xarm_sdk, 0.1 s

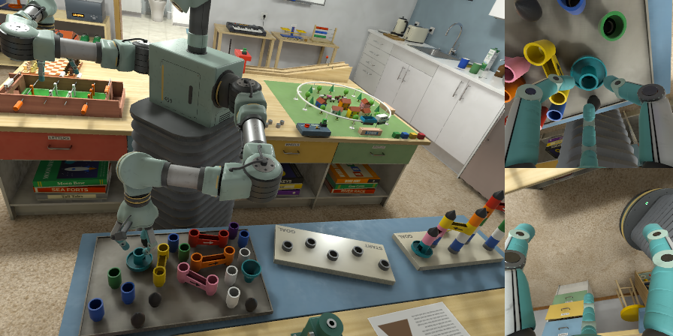R 164 -588 248, 0 0 -100, 0 100 0, 142, tips 0 -82 147, 71 41 147, -71 41 147. L 487 212 96, 1 0 -100, 79 -61 0, 44, tips 0 31 147, 26 -15 147, -26 -15 147. Base. Camera 906 669 777, -76 -33 -55, -50 85 17
right.set_servo_cartesian([164.2, -588.4, 247.9, 180.0, -0.1, 180.0])
right.set_gripper_position(850)
right.move_thumb(0.0, -81.8, 146.7)
right.move_index(70.7, 40.8, 146.7)
right.move_middle(-70.7, 40.8, 146.7)
left.set_servo_cartesian([486.9, 211.7, 95.5, 179.8, -0.4, 52.3])
left.set_gripper_position(265)
left.move_thumb(0.0, 30.7, 147.0)
left.move_index(26.1, -14.7, 146.6)
left.move_middle(-26.0, -14.7, 146.6)
base.move(0.0, 0.0, 0.0)

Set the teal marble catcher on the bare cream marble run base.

right.set_servo_cartesian([164.1, -588.6, 247.8, 180.0, -0.1, 180.0])
left.set_servo_cartesian([487.8, 211.1, 80.4, 180.2, -0.1, 51.8])
left.set_gripper_position(267)
left.move_index(26.4, -14.8, 146.7)
left.move_middle(-26.4, -14.8, 146.7)
base.move(-0.1, 0.1, 0.0)
